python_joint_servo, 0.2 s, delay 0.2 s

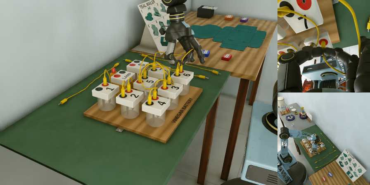R joints 1 8 -21 119 5 68 94, 476 -142 131, -21 11 -97, -47 -88 0, 1, tips 0 -14 157, 30 98 175, 0 10 159, -30 96 175. Torso joints 265. Base. Camera 215 894 598, 35 -80 -50, -92 -40 0
arm.servo_j([0.015, 0.136, -0.363, 2.070, 0.084, 1.183, 1.635])
arm.gripper.move(0.001)
arm.move_thumb(0.000, -0.014, 0.157)
arm.move_index(0.030, 0.098, 0.175)
arm.move_middle(0.000, 0.010, 0.159)
arm.move_ring(-0.030, 0.096, 0.175)
torso.move(0.265)
base.move(0.000, 0.000, 0.000)

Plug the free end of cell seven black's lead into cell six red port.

arm.servo_j([0.015, 0.140, -0.363, 2.076, 0.084, 1.180, 1.636])
arm.gripper.move(0.008)
arm.move_thumb(0.000, -0.022, 0.158)
arm.move_index(0.030, 0.124, 0.157)
arm.move_middle(0.000, 0.019, 0.160)
arm.move_ring(-0.030, 0.117, 0.163)
torso.move(0.264)
